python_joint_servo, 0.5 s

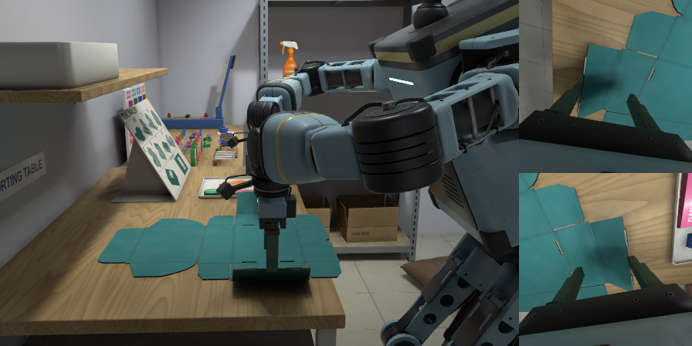R joints 111 51 -103 113 82 -73 64, 450 -223 62, 1 6 -100, 1 -100 -6, 81. L joints 104 47 -94 114 -101 80 -111, 445 199 64, 0 -4 -100, 2 -100 4, 82. Torso joints 419. Base. Camera 476 1060 439, -1 -97 -25, -100 1 -1
right.servo_j([1.935, 0.885, -1.793, 1.980, 1.430, -1.274, 1.109])
right.gripper.move(0.081)
left.servo_j([1.818, 0.827, -1.644, 1.987, -1.769, 1.389, -1.943])
left.gripper.move(0.082)
torso.move(0.419)
base.move(0.000, 0.000, 0.000)

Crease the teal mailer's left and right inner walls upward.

right.servo_j([1.958, 0.807, -1.748, 1.996, 1.468, -1.311, 1.191])
right.gripper.move(0.080)
left.servo_j([1.841, 0.731, -1.607, 1.983, -1.733, 1.417, -1.866])
left.gripper.move(0.080)
